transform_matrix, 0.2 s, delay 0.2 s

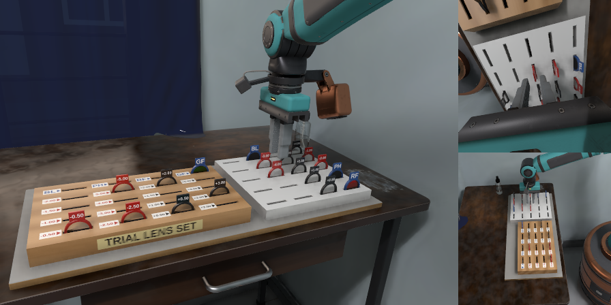R 650 -59 92, 0 0 -100, 100 1 0, 22. Camera 68 317 338, 85 -39 -35, -40 -92 4
matrix: -0.012 1.000 -0.002 0.650 1.000 0.012 0.001 -0.059 0.001 -0.002 -1.000 0.092; gripper: 0.022

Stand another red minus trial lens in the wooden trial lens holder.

matrix: -0.012 1.000 -0.002 0.651 1.000 0.012 0.000 -0.058 0.000 -0.002 -1.000 0.080
